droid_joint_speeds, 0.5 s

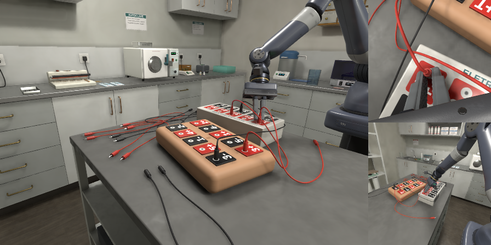R joints 38 45 87 43 50 -110, 516 -206 945, 40 36 -85, 68 -73 1, 10. Torso joints 549. Base. Camera 1168 160 1170, -61 -72 -34, -77 64 2

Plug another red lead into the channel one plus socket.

[0.00, 0.01, -0.01, 0.00, 0.02, -0.01, 0.74, 0.001, 0.000, 0.000, 0.000]
